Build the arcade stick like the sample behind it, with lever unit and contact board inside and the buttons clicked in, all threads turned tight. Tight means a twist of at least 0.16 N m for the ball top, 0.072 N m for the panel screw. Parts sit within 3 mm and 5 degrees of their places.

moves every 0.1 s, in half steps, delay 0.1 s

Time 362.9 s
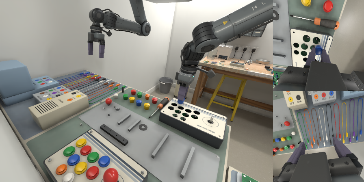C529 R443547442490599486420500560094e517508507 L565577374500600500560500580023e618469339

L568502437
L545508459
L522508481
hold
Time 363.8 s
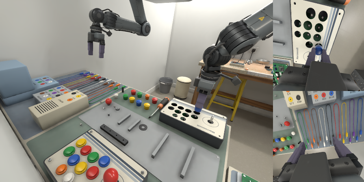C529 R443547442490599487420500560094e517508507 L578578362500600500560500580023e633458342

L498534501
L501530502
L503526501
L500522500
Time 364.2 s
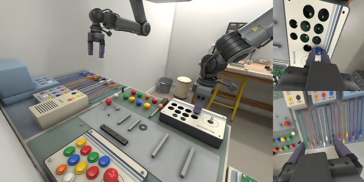C529 R443547442490599487420500560094e517508507 L578586362500600500560500580023e629461341

L500518500
L500518500
L500510500
L500502500
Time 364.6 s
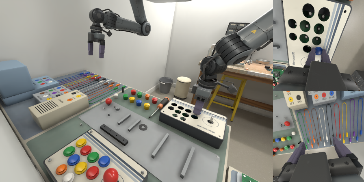C529 R444547442490599486420500560094e517508507 L578586362500600500560500580023e629462341

L500500500
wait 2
L500500500500500500510
L500500500500500500505
hold
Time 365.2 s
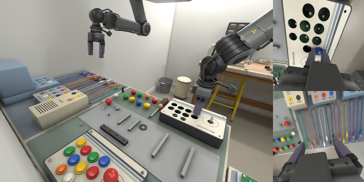C529 R443547442490599487420500560094e517508507 L578586362500600500560500580023e629462342

hold
hold
hold
L491490509500500500505
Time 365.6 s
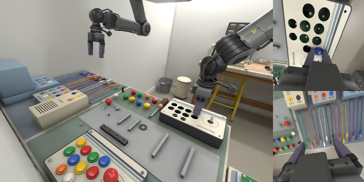C529 R443547442490599487420500560094e517508507 L578586362500600500560500580028e629462342

L473472522
L446472541
L421488562
L403502576e404566488
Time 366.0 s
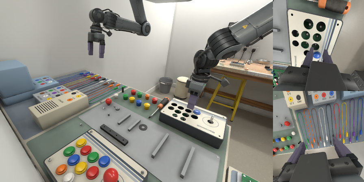C529 R444547442490599487420500560094e517508507 L570582368500600500560500580033e626464341

L400506583e389572495
L401506580e384572508
L402504579e381568520
L402504579
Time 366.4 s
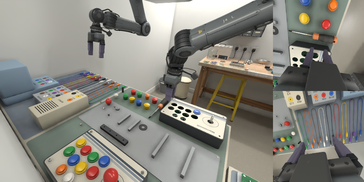C529 R443547442490599487420500560094e517508508 L548583386500600500560500580033e604479340

L400506578
L401506580
L401504580
L402504579e387532566
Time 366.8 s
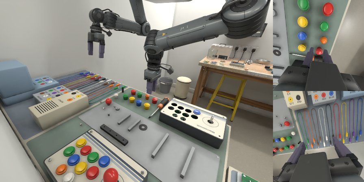C529 R443547442490599487420500560094e517508508 L526584403500600500560500580033e578492349

L402506579e392522571
L413508570e411514569
L434512553
L462510531
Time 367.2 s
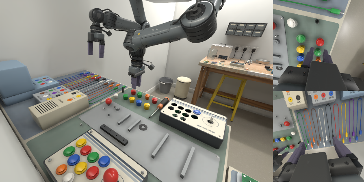C529 R443547442490599487420500560094e517508508 L506586419500600500560500580033e556498364

L484504512
hold
L502500499
hold
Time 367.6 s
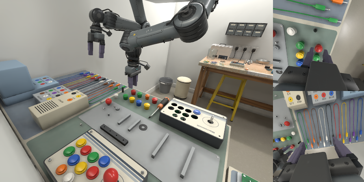C529 R443547442490599487420500560094e517508507 L502587422500600500560500580033e551498369

hold
L505516497
L509530496
L510532498
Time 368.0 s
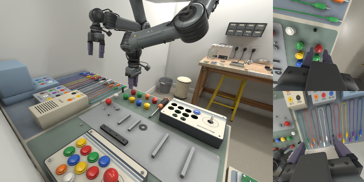C529 R443547442490599487420500560094e517508507 L503589422500600500560500580033e551498369

L504528498
L500516500
hold
hold
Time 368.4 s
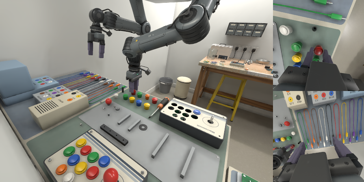C529 R443547442490599487420500560094e517508507 L504594421500600500560500580033e553499369

L500500500500500500467
hold
hold
hold
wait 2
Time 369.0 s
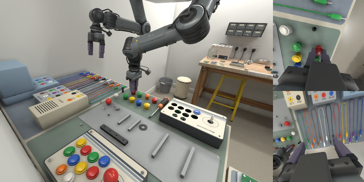C529 R443547442490599487420500560094e517508507 L504594421500600500560500580023e553499369

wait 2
L500470500
L506440495
L528436469e516482459
L555446443e523460427
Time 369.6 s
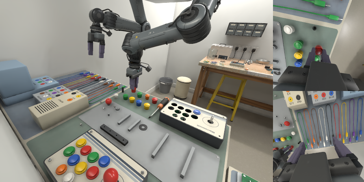C529 R443547442490599487420500560094e517508507 L504587421499600500560500580023e553499367

L574466423e536444408
L583486414e563450413
L586494415e589460427
L587496417e607464441
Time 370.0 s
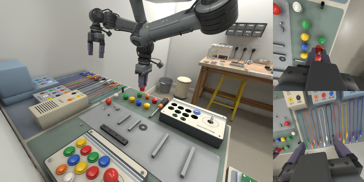C529 R443547442490599486420500560094e517508507 L519579406499600500560500580023e563489350

L586496415e619464453
L586496415
L584496416
L584496416
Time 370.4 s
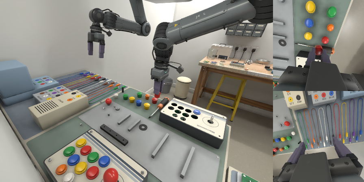C529 R443547442490599486420500560094e517508507 L538578388500600500560500580023e588480339

L583496414
L584496416e599436495
L584496416
L579496419
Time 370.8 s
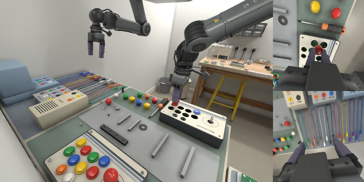C529 R443547442490599486420500560094e517508507 L557577369500600500560500580023e612467336

L565502436
L545506455
L523506478
hold
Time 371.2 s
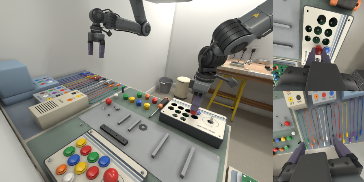C529 R443547442490599486420500560094e517508507 L571578355500600500560500580023e627458338

hold
L498500501
hold
hold
L498516501
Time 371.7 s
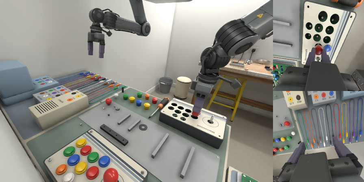C529 R443547442490599487420500560094e517508507 L572578354500600500560500580023e627458339

L498532501
L500536500
L500530500
L498526501
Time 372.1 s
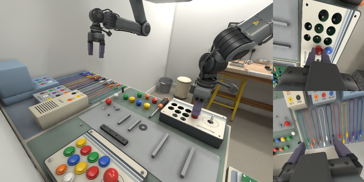C529 R443547442490599487420500560094e517508507 L572583354500600500560500580023e625461339

L500522500500502500500
L498518501
L498520501
L498512501
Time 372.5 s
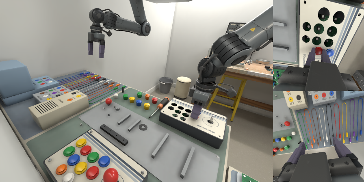C529 R444547442490599486420500560094e517508507 L572586354500600500561500579023e624463339

L498502501
L498500501e496494495
Le494496496
hold
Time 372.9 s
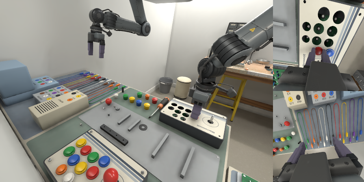C529 R443547442490599487420500560094e517508507 L572586354500600500561500579023e623463338

hold
L498500501500500500510
L498500501500500500505
hold
hold
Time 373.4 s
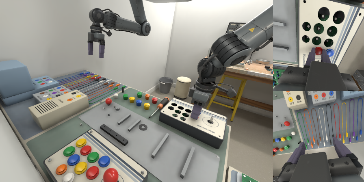C529 R443547442490599487420500560094e517508507 L572586354500600500561500579023e623462338

hold
hold
L494488507500500500505
L479466521
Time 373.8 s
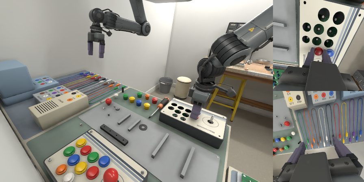C529 R443547442490599487420500560094e517508507 L572586354500600500561500579028e623462338

L455464545
L429484571
L412504590e412558491
L407508594e393566497
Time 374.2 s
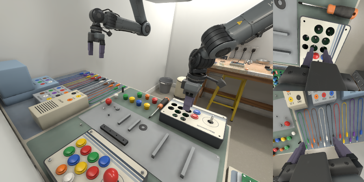C529 R444547442490599487420500560094e517508507 L562581363500600500561500579033e618465337

L408508592e389566508
L410508591e387566522
L408510592e386564534
L409510594e384560546
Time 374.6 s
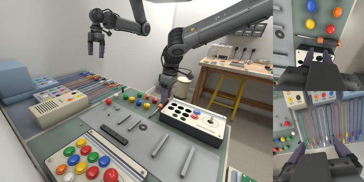C529 R443547442490599487420500560094e517508508 L542583384500600500561500579033e594480339

L409508594e387552555
L409508594e392546566
L419510582e409536565
L439514562e433524554
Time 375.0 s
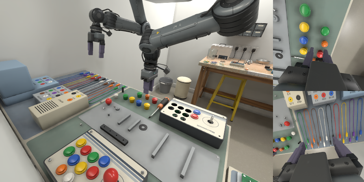C529 R443547442490599487420500560094e517508508 L522585404500600500561500579033e569492351

L464512537
L486506513
L498500501
hold
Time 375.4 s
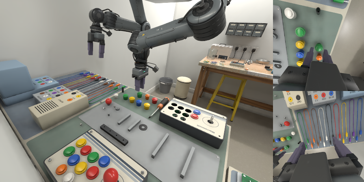C529 R443547442490599487420500560094e517508507 L513587414500600500561500579033e559495359

hold
L503516501
L505532502
L505534502
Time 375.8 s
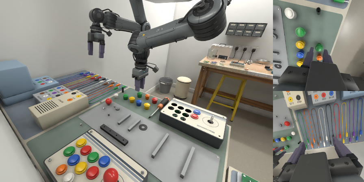C529 R443547442490599487420500560094e517508507 L513588414500600500561500579033e559496359

L502526504
L500514500
hold
hold
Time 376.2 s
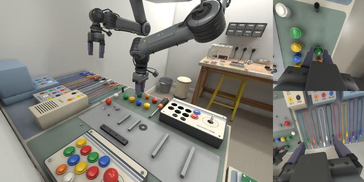C529 R443547442490599487420500560094e517508507 L513594414500600500561500579033e560497361

L500500500500500500467
hold
hold
hold
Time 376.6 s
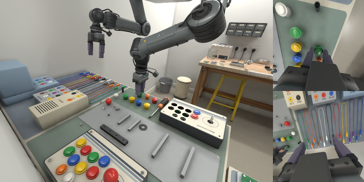C529 R443547442490599487420500560094e517508507 L513594414500600500561500579028e560497360

hold
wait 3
L504468498
L511438490
L536438463
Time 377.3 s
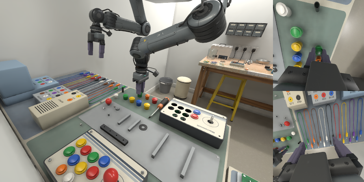C529 R443547442490599487420500560094e517508507 L514591414500600500561500579023e560497360

L569454439e563468437
L590472423e588458430
L594486418
L591492417
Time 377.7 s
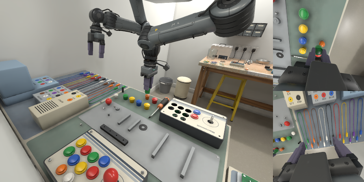C529 R443547442490599486420500560094e517508507 L527581402500600500561500579023e573490348

L593492416
L593490416
L592490419e615430477
L592492419e611426487
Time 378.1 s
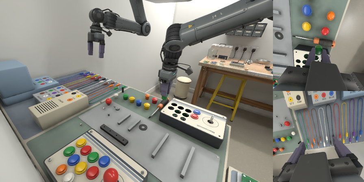C529 R443547442490599486420500560094e517508507 L547578384500600500561500579023e600478338

L589494421
L571500435
L548506456
L525506477
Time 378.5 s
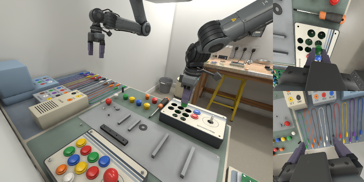C529 R444547442490599486420500560094e517508507 L566577368500600500561500579023e621464338

hold
hold
hold
hold
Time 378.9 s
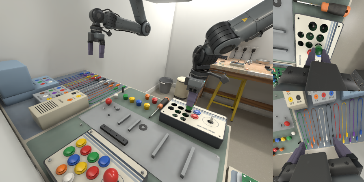C529 R443547442490599487420500560094e517508507 L569578365500600500561500579023e625462339

L500516500
L500532500500498500500
L498534501
L498530501
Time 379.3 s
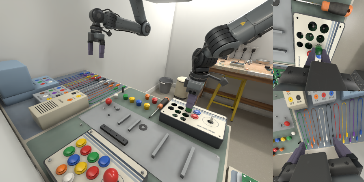C529 R443547442490599487420500560094e517508507 L569581365500600500560500580023e623464339

L500526500
L500522500
L500518500
L498518501
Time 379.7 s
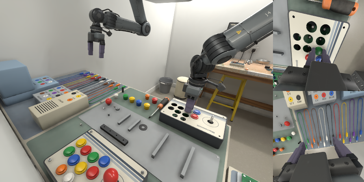C529 R443547442490599487420500560094e517508507 L569586365500600500560500580023e622467340

L498512501
L498502501
L498500501
hold
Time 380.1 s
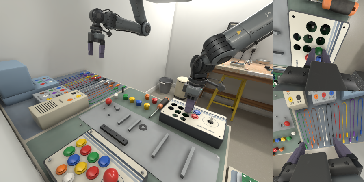C529 R443547442490599487420500560094e517508507 L569586365500600500560500580023e622467340

hold
L498500501500500500510
L498500501500500500505
hold
hold
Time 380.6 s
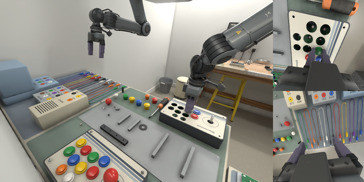C529 R443547442490599487420500560094e517508507 L569586365500600500560500580024e622467340

hold
L502500499
L498498501500500500505
L484482508
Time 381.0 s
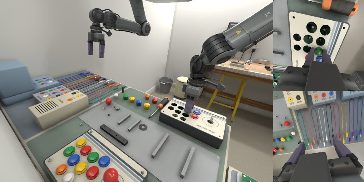C529 R443547442490599487420500560094e517508507 L569586365500600500560500580028e622467340

L463470520e474500488
L431480537e440524486
L406496549e409548490
L394504557e393556497
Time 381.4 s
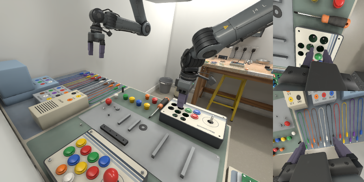C529 R444547442490599487420500560094e517508507 L558582370500600500560500580033e615469338

L393506555e386554507
L395506554e387552518
L396506556e388546526
L394506557e390540534
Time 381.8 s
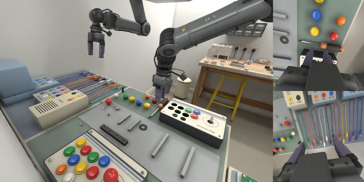C529 R443547442490599487420500560094e517508507 L534583382500600500560500580033e591481339

L393506555e392534542
L395506554e396528547
L401508553e402522550
L423510543
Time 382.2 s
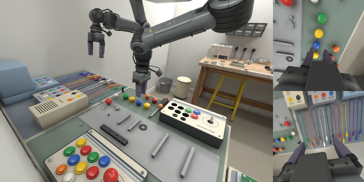C529 R443547442490599487420500560094e517508508 L511585394500600500560500580033e567488348

L447512529
L475508512
hold
hold
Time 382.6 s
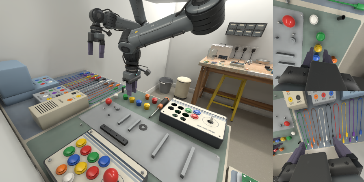C529 R443547442490599487420500560094e517508507 L501587400500600500560500580033e555491356

L500500500
L500504500
L504516498
L508528494
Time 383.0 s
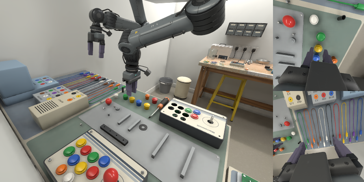C529 R443547442490599487420500560094e517508507 L501587400500600500560500580033e555491356

L505532496
L502528499
L501514502
L500504500
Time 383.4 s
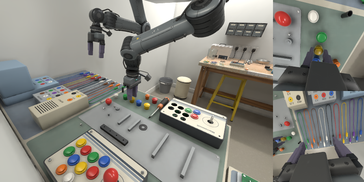C529 R443547442490599487420500560094e517508507 L502594399500600500560500580033e556493357

hold
L500500500500500500467
hold
hold
hold
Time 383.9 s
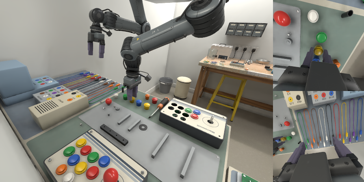C529 R443547442490599487420500560094e517508507 L502594399500600500560500580033e556493357

hold
hold
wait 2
L500466500
L506434495
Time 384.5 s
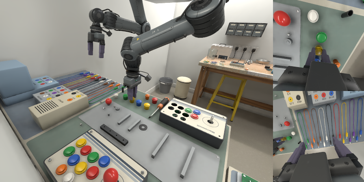C529 R443547442490599487420500560094e517508507 L502594399500600500560500580023e556493357

L534430473
L566442453e560468441
L592466437e587466437
L601488428e607466445
